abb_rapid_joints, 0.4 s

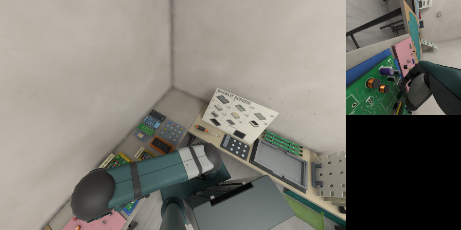R joints -91 60 127 -56 -49, 68 462 832, 45 36 -82, -62 78 0, 0, tips 17 39 107, 19 52 107, 6 44 74. Torso joints 746. Base. Camera 6 148 1684, 51 -17 -84, -32 -95 0
MoveAbsJ [-90.9,59.8,126.9,-56.0,-49.5], vmax, fine, tool0;
g_MoveTo 0.0;
Set_thumb [17.1,39.2,106.6];
Set_index [19.2,51.9,107.5];
Set_middle [6.4,43.6,74.2];
Set_torso [745.7];
Set_base [0.0,0.0,0.0];

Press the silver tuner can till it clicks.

MoveAbsJ [-90.9,60.9,126.1,-56.0,-49.6], vmax, fine, tool0;
Set_thumb [18.2,41.9,104.6];
Set_index [20.2,47.8,105.5];
Set_middle [6.4,43.6,71.7];
Set_torso [744.9];
